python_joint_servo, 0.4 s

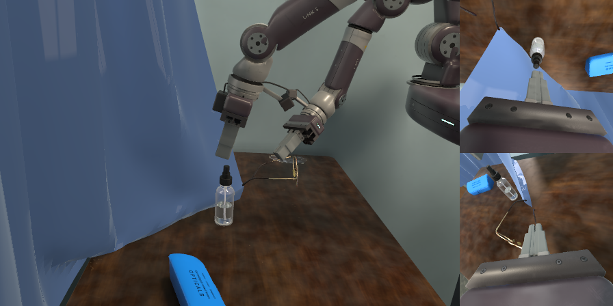R joints 2 3 96 65 130 42 30, 467 -93 92, 63 48 -61, 46 -86 -21, 1. L joints -8 44 26 57 0 39 0, 618 111 163, 24 -3 -97, 13 99 0, 0. Torso joints 697. Camera 636 869 432, -4 -94 -34, -100 2 5
right.servo_j([0.043, 0.044, 1.683, 1.142, 2.268, 0.729, 0.523])
right.gripper.move(0.001)
left.servo_j([-0.138, 0.761, 0.462, 0.994, 0.001, 0.680, 0.005])
left.gripper.move(0.000)
torso.move(0.697)

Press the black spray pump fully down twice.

right.servo_j([0.046, 0.048, 1.680, 1.142, 2.259, 0.729, 0.525])
right.gripper.move(0.000)
